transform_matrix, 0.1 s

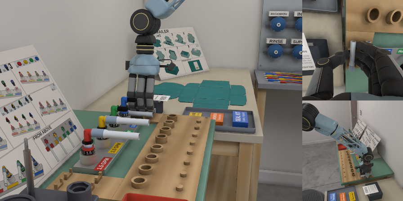R 699 -440 28, 4 13 -99, 36 92 14, 16, tips 0 -21 175, 30 18 178, 0 18 178, -30 18 178. Camera 844 692 375, -14 -95 -28, -99 15 0
matrix: -0.933 0.357 0.045 0.699 0.360 0.924 0.129 -0.440 0.005 0.137 -0.991 0.028; gripper: 0.016; thumb: 0.000 -0.021 0.175; index: 0.030 0.018 0.178; middle: 0.000 0.018 0.178; ring: -0.030 0.018 0.178

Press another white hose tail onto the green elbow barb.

gripper: 0.007; thumb: 0.000 -0.017 0.175; index: 0.030 0.012 0.178; middle: 0.000 0.012 0.178; ring: -0.030 0.012 0.178
